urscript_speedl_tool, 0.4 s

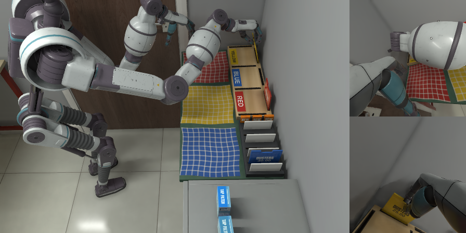R 342 994 1279, 44 90 -1, 90 -44 -3, 0, tips 21 46 153, 30 66 155, 5 66 155. L -46 923 1239, 0 100 0, -91 0 -41, 119, tips 21 14 152, 30 -130 154, 6 -130 154. Base. Camera 1125, -6 78 62, 100 8 0

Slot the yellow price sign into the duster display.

speedl(in_tool([0.000, 0.015, 0.009, -0.17, -0.01, -0.01]), a=5) # right
rq_move(255) # right
set_thumb([0.000, 0.000, 0.000]) # right
set_index([0.000, 0.000, 0.000]) # right
set_middle([0.000, 0.000, 0.000]) # right
speedl(in_tool([0.000, 0.000, 0.000, 0.00, 0.00, 0.00]), a=5) # left
rq_move(0) # left
set_thumb([0.000, 0.000, 0.000]) # left
set_index([0.000, 0.000, 0.000]) # left
set_middle([0.000, 0.000, 0.000]) # left
set_base([0.000, 0.000, 0.000])
